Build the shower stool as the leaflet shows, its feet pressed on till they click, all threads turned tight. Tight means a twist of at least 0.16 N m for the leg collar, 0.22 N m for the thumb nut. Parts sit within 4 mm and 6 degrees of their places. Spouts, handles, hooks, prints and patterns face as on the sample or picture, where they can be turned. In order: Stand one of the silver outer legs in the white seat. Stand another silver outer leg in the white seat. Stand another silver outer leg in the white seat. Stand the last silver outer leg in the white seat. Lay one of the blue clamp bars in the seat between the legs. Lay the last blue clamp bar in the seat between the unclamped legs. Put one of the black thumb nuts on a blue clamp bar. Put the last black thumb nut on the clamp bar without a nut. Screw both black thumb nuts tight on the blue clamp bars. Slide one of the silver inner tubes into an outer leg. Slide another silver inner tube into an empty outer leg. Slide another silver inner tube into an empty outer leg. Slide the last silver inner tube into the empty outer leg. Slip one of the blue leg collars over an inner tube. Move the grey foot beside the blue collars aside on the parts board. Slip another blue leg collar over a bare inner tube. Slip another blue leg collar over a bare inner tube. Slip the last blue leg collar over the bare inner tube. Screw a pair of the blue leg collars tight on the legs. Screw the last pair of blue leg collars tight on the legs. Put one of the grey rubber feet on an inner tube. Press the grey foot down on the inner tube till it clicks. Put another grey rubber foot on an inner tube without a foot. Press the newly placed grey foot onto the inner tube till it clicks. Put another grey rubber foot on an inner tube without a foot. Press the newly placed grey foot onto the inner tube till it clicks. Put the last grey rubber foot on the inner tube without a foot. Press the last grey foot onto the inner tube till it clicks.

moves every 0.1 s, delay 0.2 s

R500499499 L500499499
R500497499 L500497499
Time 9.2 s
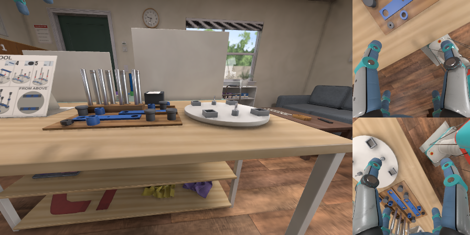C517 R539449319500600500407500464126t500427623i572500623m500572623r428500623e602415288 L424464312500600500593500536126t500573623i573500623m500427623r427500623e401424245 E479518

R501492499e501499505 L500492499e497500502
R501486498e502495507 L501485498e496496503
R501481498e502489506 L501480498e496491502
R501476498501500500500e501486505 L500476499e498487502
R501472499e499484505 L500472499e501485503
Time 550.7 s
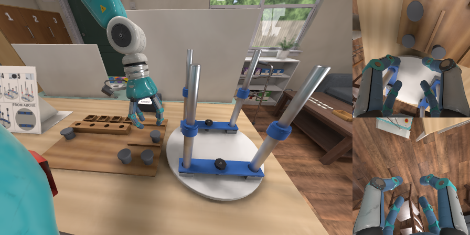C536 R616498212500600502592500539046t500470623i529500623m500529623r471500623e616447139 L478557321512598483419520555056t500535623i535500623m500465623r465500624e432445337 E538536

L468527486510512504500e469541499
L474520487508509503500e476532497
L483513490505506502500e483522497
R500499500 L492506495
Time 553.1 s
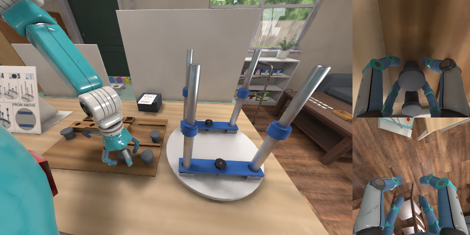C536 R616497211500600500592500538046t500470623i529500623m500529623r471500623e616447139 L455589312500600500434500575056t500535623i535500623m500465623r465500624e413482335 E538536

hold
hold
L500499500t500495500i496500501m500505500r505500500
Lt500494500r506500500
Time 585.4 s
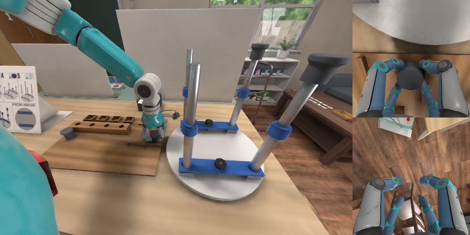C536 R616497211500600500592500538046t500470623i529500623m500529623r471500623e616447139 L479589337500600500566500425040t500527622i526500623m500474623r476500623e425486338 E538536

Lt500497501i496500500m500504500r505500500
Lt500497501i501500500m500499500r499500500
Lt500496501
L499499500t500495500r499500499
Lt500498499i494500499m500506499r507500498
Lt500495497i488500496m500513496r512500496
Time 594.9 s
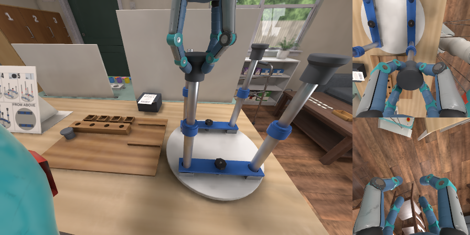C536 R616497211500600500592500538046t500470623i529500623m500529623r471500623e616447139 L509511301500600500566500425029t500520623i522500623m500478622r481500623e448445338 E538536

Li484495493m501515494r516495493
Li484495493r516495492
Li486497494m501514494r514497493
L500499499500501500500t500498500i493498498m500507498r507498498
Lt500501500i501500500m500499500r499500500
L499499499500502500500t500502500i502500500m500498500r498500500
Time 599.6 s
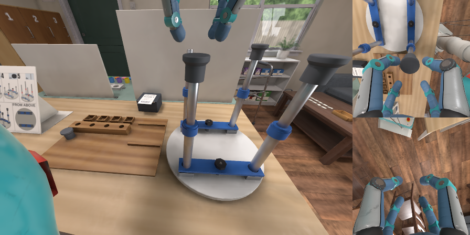C536 R616497211500600500592500538046t500470623i529500623m500529623r471500623e615447139 L509500300500600500566500425057t500535623i535500623m500465623r465500623e446440336 E538536

B500500537
R499499500 L498499500 B500501552
B500502559
R500499502 B500503560
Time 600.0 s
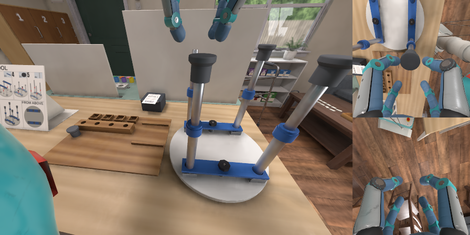C536 R616497211500600500592500538046t500470623i529500623m500529623r471500623e616447139 L509500300500600500566500425057t500535623i535500623m500465623r465500623e446441336 E538536

B500504553
B500506537
R500499499 B500508517
hold
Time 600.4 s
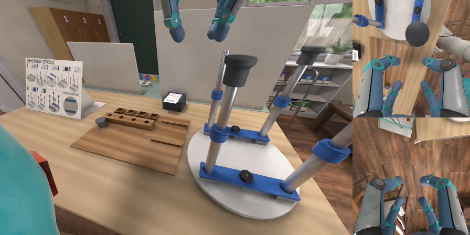C536 R616497212500600500592500538046t500470623i529500623m500529623r471500623e616447139 L509500300500600500566500425057t500535623i535500623m500465623r465500623e446441336 E538536

R500499497 L500499498
hold
hold
hold
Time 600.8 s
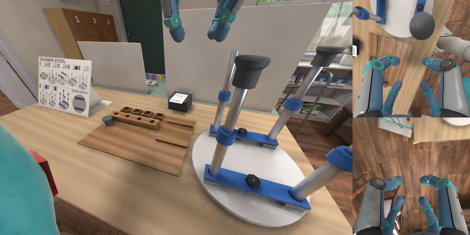C536 R616497211500600500592500538046t500470623i529500623m500529623r471500623e615447139 L509501300500600500566500425057t500535623i535500623m500465623r465500623e446441336 E538536

L493504504500497500500t500503500i503500500m500497500r497500500 B500500500
L485510509500494500500t500510500i510500500m500490500r490500500
L475518516500490500500t500509500r491500500
L467524519500488500500
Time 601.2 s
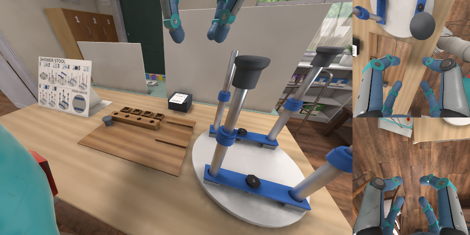C536 R616497211500600500592500538046t500470623i529500623m500529623r471500623e615447139 L508501301500600500567500426058t500536623i536500623m500464623r464500623e445441337 E538536

L463526520500486500500i503500500m500497500
L463528522500485500500
L462529524500485500500
L461528524501485500500e456507488
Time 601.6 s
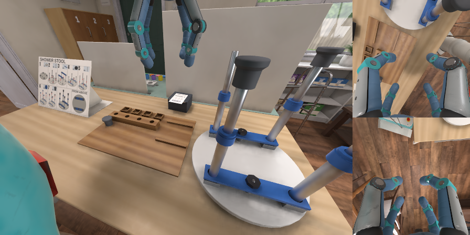C536 R616497211500600500592500538046t500470623i529500623m500529623r471500623e616447139 L495511308500600500579500438075t500544623i544500623m500456623r456500623e430446337 E538536

L461528523501485500500
L462528523500485500500
L462528523500485500500
L462528524500485500500
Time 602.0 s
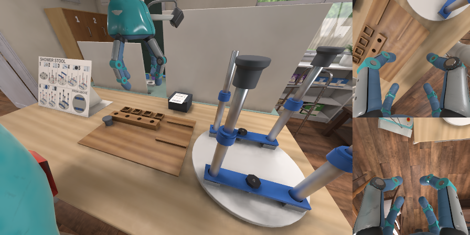C536 R616497211500600500592500538046t500470623i529500623m500529623r471500623e615447139 L477525320500600500592500460076t500545623i544500623m500455623r456500623e406451331 E538536

L462528523500485500500
L462528523500485500500
L462528523500485501500
L462528523500485501500
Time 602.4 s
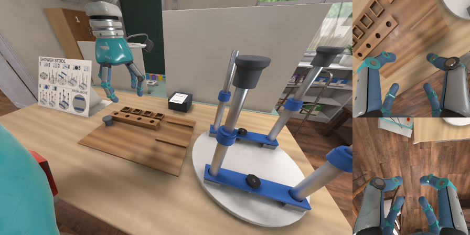C536 R616497211500600500592500538046t500470623i529500623m500529623r471500623e615447139 L463536328501600499598499479076t500545623i544500623m500455623r456500623e396453325 E538536

L462528523501485500500
L462528523501485500500
L462528523500485500500
L462528523500485500500
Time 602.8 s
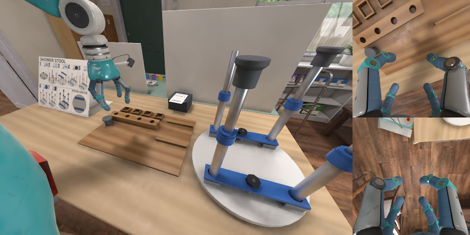C536 R616497211500600500592500538046t500470623i529500623m500529623r471500623e615447139 L446549338500600500600500502076t500545623i544500623m500455623r456500623e390454320 E538536

L463528523500485500500
L463528522500485500500
L465527521500486500500e503509505
L468524520501487500500e506509507
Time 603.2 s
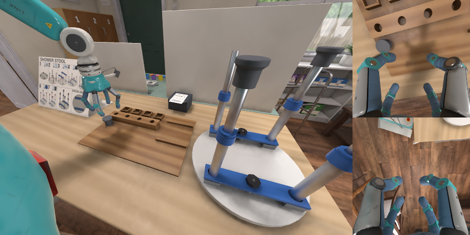C536 R616497211500600500592500538046t500470623i529500623m500529623r471500623e615447139 L430562349500600500597500525076t500545623i544500623m500455623r456500623e388457319 E538536

L475518516501490500500e505510506
L482512510500493500500
L491506504500496500500
hold
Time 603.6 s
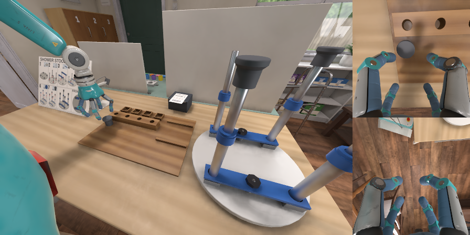C536 R616497211500600500592500538046t500470623i529500623m500529623r471500623e615447138 L415573357500600500590500544076t500545623i544500623m500455623r456500623e390462322 E538536

L500499500
hold
L500500500
L501507501
L503516502
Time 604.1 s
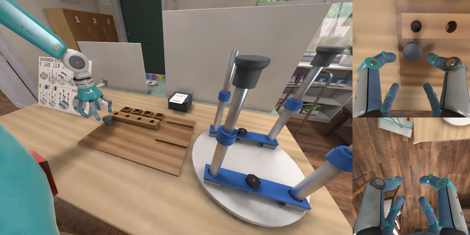C536 R616497211500600500592500538046t500470623i529500623m500529623r471500623e615447139 L414574358500600500589500546076t500545623i544500623m500455623r456500623e390462322 E538536

L503523501
L502525501
L500523500
L500518500
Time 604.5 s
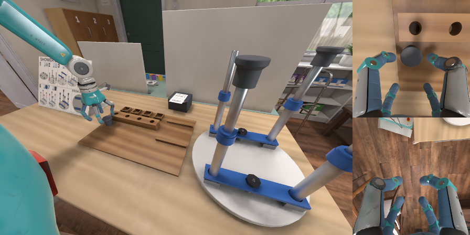C536 R616497211500600500592500538046t500470623i529500623m500529623r471500623e615447139 L415582359500600500589500546076t500545623i544500623m500455623r456500623e394469325 E538536

L499510500
hold
hold
hold
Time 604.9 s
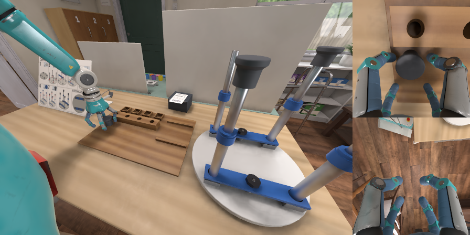C536 R616497211500600500592500538046t500470623i529500623m500529623r471500623e615447139 L415589359500600500589500546076t500545623i544500623m500455623r456500623e396473327 E538536

L501499500t500491500i492500500m500508500r508500500
L501499502t500488500i488500500m500512500r512500500
L501499503t500488500i488500500m500512500r512500500
L501499502t500488500i488500500m500512500r512500500
L501499502t500494500i491500500m500509500r509500500
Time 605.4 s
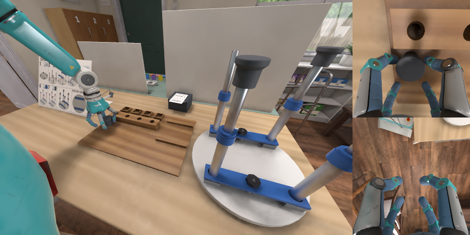C536 R616497211500600500592500538046t500470623i529500623m500529623r471500623e615447139 L415589360499600500589500546059t500536623i537500623m500463623r463500623e396473327 E538536

L501498503t500496498i494500498m500506498r506500498
L501498503t500494497i490500496m500508497r509500497
L501499503t500491496i486500494m500511495r511500495
L500499503i488500496m500509497
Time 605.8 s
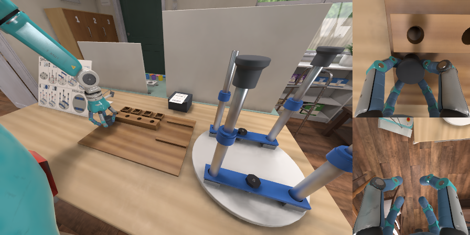C536 R616497211500600500592500538046t500470623i529500623m500529623r471500623e615447139 L416589361499600500589500546042t500529623i529500623m500473622r474500622e396474327 E538536

L500499502t500490498i486500496m500508498r507500498
L500498502i487500496m500504499
L501498502
L501499503t500491497
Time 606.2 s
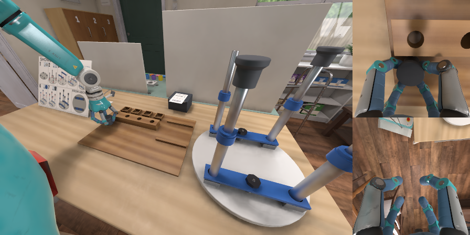C536 R616497211500600500592500538046t500470623i529500623m500529623r471500623e615447139 L416589362500600500589500546029t500526622i527500622m500484619r484500619e397474327 E538536

L501499503
hold
hold
hold
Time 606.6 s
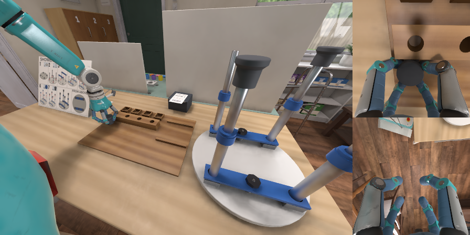C536 R616497211500600500592500538046t500470623i529500623m500529623r471500623e615447139 L416589363499600500589500546027t500526622i527500622m500485618r485500619e397475328 E538536

L499498497
L498498494
L496498490
L495498488
L496499489
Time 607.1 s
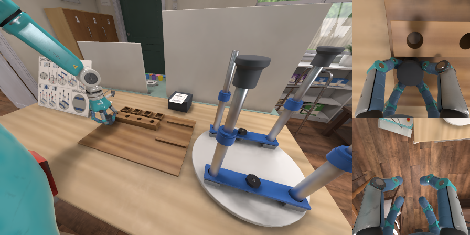C536 R616497211500600500592500538046t500470623i529500623m500529623r471500623e615447139 L416589362500600500589500546027t500525622i527500622m500485618r485500618e397474327 E538536

L498500492
L498500495
hold
hold
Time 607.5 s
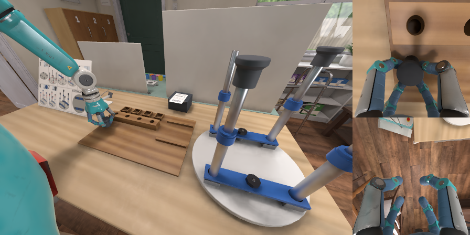C536 R616497211500600500592500538046t500470623i529500623m500529623r471500623e615447139 L415589358500600500589500546027t500525622i527500622m500485618r485500618e395473326 E538536

hold
hold
hold
L500499501
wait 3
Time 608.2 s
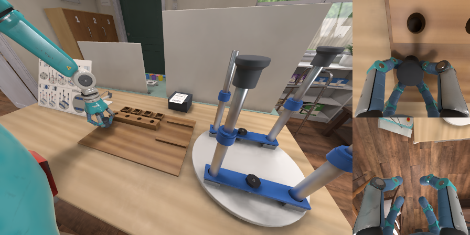C536 R616497211500600500592500538046t500470623i529500623m500529623r471500623e615447139 L415589358500600500589500546027t500525622i527500622m500485618r485500618e395473326 E538536

Lt500496499i493500498
Lt500501500i499500500
Lt500501500i501500500m500498500r498500500
Lt500502500i502500500m500497501r497500501
Lt500503500i503500500m500495501r495500501
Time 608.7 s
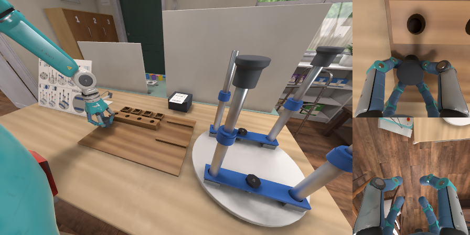C536 R616497211500600500592500538046t500470623i529500623m500529623r471500623e615447139 L415589358500600500589500546029t500527623i528500623m500485618r485500618e395473326 E538536

Lt500505500i505500500m500491502r490500502
Lt500505500i505500500m500489503r488500503
Lt500503500i503500500m500489503r489500503
Lt500501500i499500500m500492502r492500502
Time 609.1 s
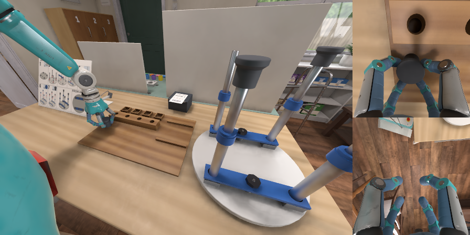C536 R616497211500600500592500538046t500470623i529500623m500529623r471500623e615447139 L415589358500600500589500546043t500533623i534500623m500476620r476500621e395473326 E538536

Lm500495501r495500501
L499499500m500497501r497500501
L499499501m500498501r498500501
L500499502
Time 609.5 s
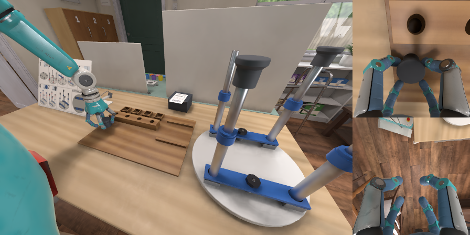C536 R616497211500600500592500538046t500470623i529500623m500529623r471500623e615447139 L415589358500600500589500546051t500534623i533500623m500469622r469500622e395473326 E538536

L501500504r499500500
hold
L500500501
L500499500
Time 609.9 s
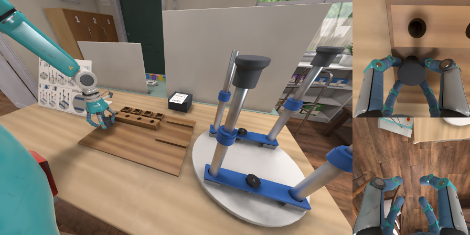C536 R616497211500600500592500538046t500470623i529500623m500529623r471500623e615447139 L415589359499600500589500546053t500534623i533500623m500467623r467500623e395473327 E538536

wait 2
L502499504
L504499507
L504499505
hold
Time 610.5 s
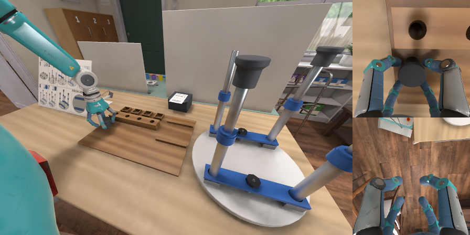C536 R616497211500600500592500538046t500470623i529500623m500529623r471500623e615447139 L415589360499600500589500546053t500534623i533500623m500467623r467500623e396474327 E538536

hold
hold
Lt500495500i495500500m500505500r505500500
hold
Lt500495500m500505500r505500500
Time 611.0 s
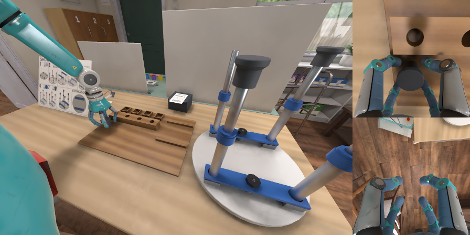C536 R616497211500600500592500538046t500470623i529500623m500529623r471500623e615447139 L416589361500600500589500546051t500533623i532500623m500468623r468500623e397475327 E538536

Lt500495500i495500500m500505500r505500500
Lt500495500i495500500m500505500r505500500
Lt500495500m500505500r505500500
Lt500495500i495500500m500505500r505500500
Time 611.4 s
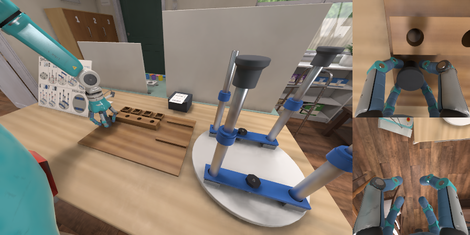C536 R616497211500600500592500538046t500470623i529500623m500529623r471500623e615447139 L416589361500600500589500546038t500526623i526500623m500474623r474500623e396475327 E538536

Lt500495500i495500500m500505500r505500500
Lt500495500i495500500m500505500r505500500
Lt500501500i501500500m500500499r505500500
Lt500497498i495500498m500505498r504500498
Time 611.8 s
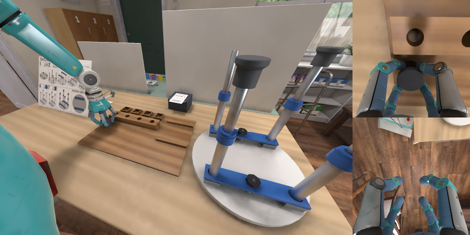C536 R616497211500600500592500538046t500470623i529500623m500529623r471500623e615447139 L416589361499600500589500546030t500521624i523500624m500478624r479500623e396475327 E538536

Lt500493496i489500495m500511495r509500495
Lt500491497i487500495m500512495r510500495
hold
L500493500i489500496
L500484500t500493497
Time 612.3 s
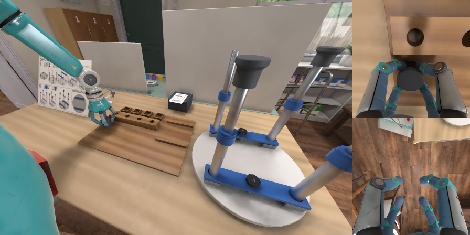C536 R616497211500600500592500538046t500470623i529500623m500529623r471500623e615447139 L416589361499600500589500546028t500520623i522500623m500479623r480500623e396475327 E538536

L506474499
L518466497500501500500
L530464495500502500500
L539466494500502500500
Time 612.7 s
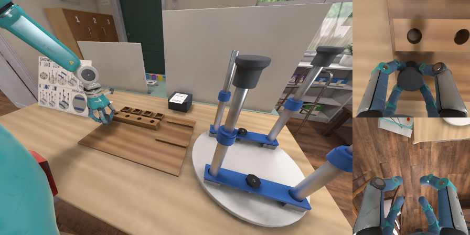C536 R616497211500600500592500538046t500470623i529500623m500529623r471500623e616447139 L417584361500600500589500546027t500520623i521500623m500479623r480500623e395470326 E538536

L543467493500502500500e506486503
L544468493500503500500e509488505
L543469493500503500500e509490505
L543469492e512494507
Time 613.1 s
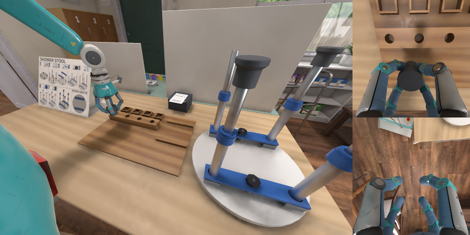C536 R616497211500600500592500538046t500470623i529500623m500529623r471500623e615447139 L433569359500600500590500543027t500520623i521500623m500479623r480500623e395463326 E538536

L544468492500502500500e514494508
L544468492500503499500e517494509
L543469492500503499500
L543469493500502500500
